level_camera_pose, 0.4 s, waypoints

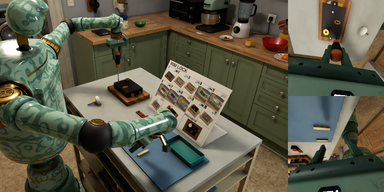R -26 698 764, -49 82 30, -51 1 -86, 70. L -160 558 1376, 0 100 -2, -84 -1 -54, 28. Base. Camera 797, 0 52 86, 100 0 0
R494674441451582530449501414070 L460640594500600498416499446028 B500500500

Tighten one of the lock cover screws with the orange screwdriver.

R494675441451582530449501414070 L460641594500600500405500532000 B500500499
